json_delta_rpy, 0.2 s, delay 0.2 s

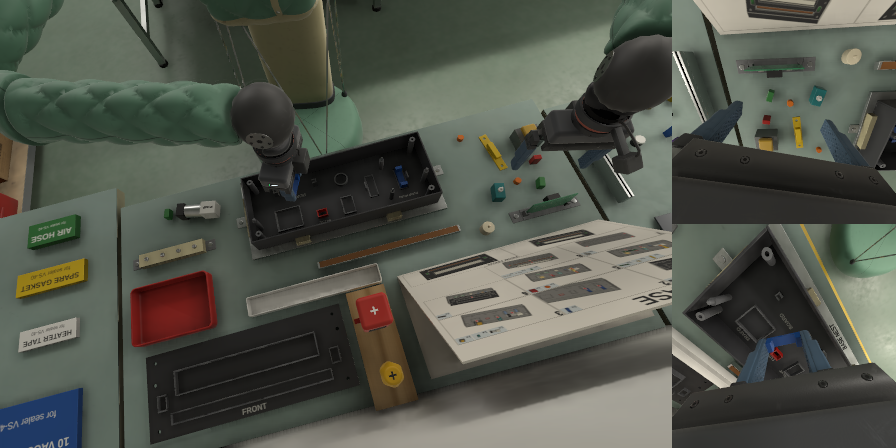R 674 109 86, 0 -1 -100, -99 17 0, 45. L 665 594 103, 0 0 -100, -3 -100 0, 110. Camera 975 241 665, -34 -7 -94, 1 100 -8

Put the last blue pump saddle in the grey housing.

{"right": {"position": {"x": -8.1, "y": 52.4, "z": -8.6}, "rotation": {"roll": -0.3, "pitch": -0.1, "yaw": 7.5}, "grip": 0.32}, "left": {"position": {"x": 0.0, "y": -0.1, "z": 0.0}}}
